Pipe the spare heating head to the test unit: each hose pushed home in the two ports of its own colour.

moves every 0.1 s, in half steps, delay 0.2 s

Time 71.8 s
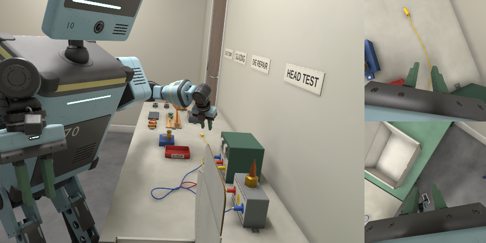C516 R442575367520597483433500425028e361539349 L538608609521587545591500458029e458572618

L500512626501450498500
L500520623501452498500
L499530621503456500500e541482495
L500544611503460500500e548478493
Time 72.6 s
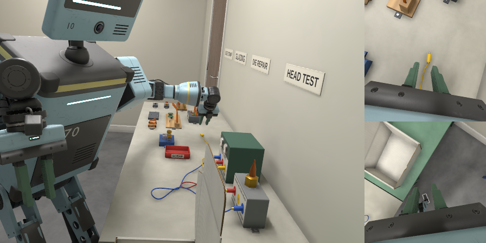C516 R442575367520597483433500425028e361539349 L538620660486587548596501527029e470568616

L503508503
hold
hold
L503520508
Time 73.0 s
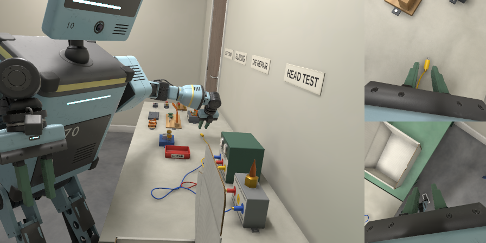C516 R442575367520597483433500425028e361539349 L538626664483587547594500533029e474567614

L505540515500502500500
L504550517
L504550511500502500500
L502538507e518500492
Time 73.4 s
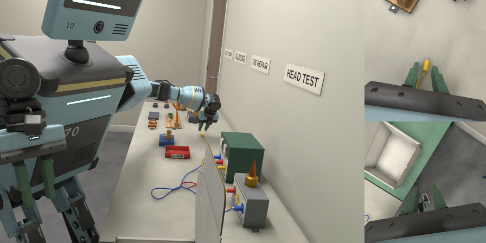C516 R442575367520597483433500425028e361539349 L538630665484587547595500532029e476567613

L500526503e512498495
hold
L500508500498500499472
hold
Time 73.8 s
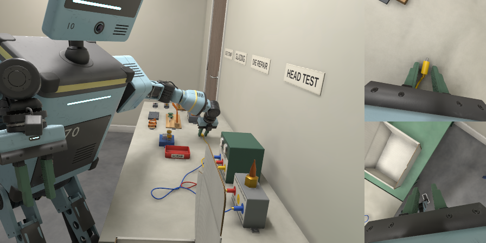C516 R442575367520597483433500425028e361539349 L539638667484586548595500532028e480568611

hold
hold
hold
hold
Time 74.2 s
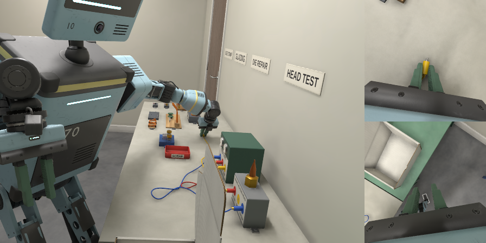C516 R442575367520597483433500425028e361539349 L540638667485587548595499531013e481567611

hold
L494482495499502502500
L493458489499504502500
L498436472499508502500e457510516
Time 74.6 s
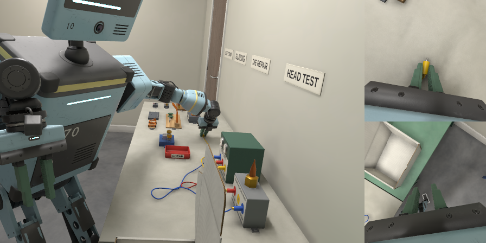C516 R442575367520597483433500425028e361539349 L539638667485587547595499531013e480568611

L499428452502512501500e454516516
L501426438503514500500e453508515
L499432415500518500500e457502513
L497440392499524502500
